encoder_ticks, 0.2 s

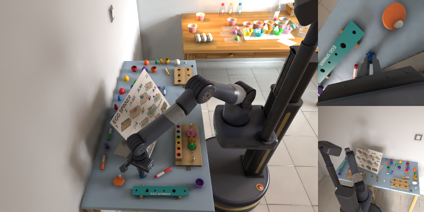R joints -37 63 44 0 73 -26, 559 377 33, 0 0 -100, 89 -45 0, 11. Torso joints 417. Base. Camera 407 874 957, 8 -71 -70, -100 -6 -5
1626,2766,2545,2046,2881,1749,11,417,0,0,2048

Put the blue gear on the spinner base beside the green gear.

1625,2749,2557,2046,2886,1750,0,417,0,0,2048
